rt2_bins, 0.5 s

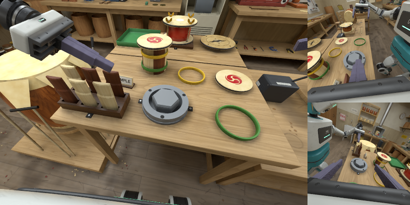R 381 -291 277, 17 92 -36, 98 -12 16, 128. L 423 162 221, 4 -82 -57, -100 -5 -1, 0. Base. Head 6 49. Camera 147 8 403, 65 6 -76, 10 -100 0

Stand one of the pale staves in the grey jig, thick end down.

0 128 128 128 128 128 128 0 127 169 110 128 128 104 179 128 128 128 128 128
